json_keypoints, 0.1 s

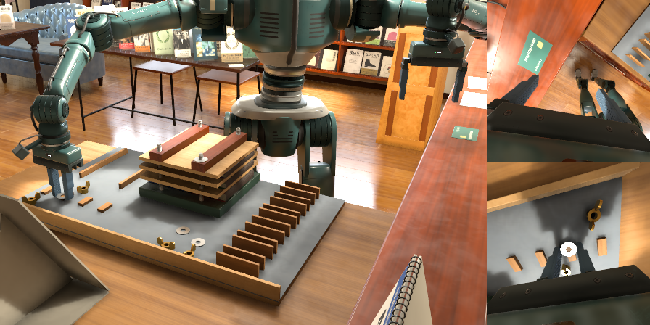R 404 -580 31, 0 -1 -100, -51 -86 1, 29. L 390 286 264, 0 0 -100, -20 -98 0, 110. Base. Camera 1495 -231 603, -91 7 -42, 7 100 2
{"right": {"points": [404.6, -579.0, 151.1, 416.7, -558.8, 31.0, 392.2, -600.7, 31.3]}, "left": {"points": [390.2, 285.7, 384.2, 377.5, 222.4, 263.9, 402.9, 349.9, 264.4]}, "base": [0.0, 0.0, 0.000]}

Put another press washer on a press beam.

{"right": {"points": [405.2, -576.9, 162.1, 415.8, -559.1, 42.0, 394.2, -596.0, 42.2]}, "base": [-0.2, 0.0, 0.000]}
